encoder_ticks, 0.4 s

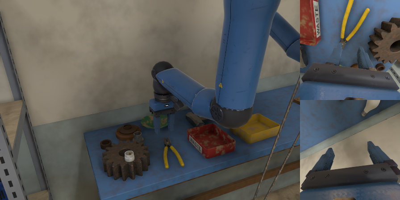R joints 0 18 102 0 -96 15, 615 -216 271, 42 0 -91, 24 96 11, 94. L joints 8 -1 100 -1 -97 -7, 435 268 102, 3 2 -100, -2 100 2, 44. Torso joints 832. Base. Camera -359 586 595, 87 -30 -40, -35 -93 -7
2050,2256,3213,2050,959,2221,94,2137,2039,3182,2039,945,1973,44,832,0,0,2048

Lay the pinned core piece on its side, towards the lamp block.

2049,2256,3214,2049,959,2221,94,2339,2016,3226,2047,906,2164,44,832,0,0,2048
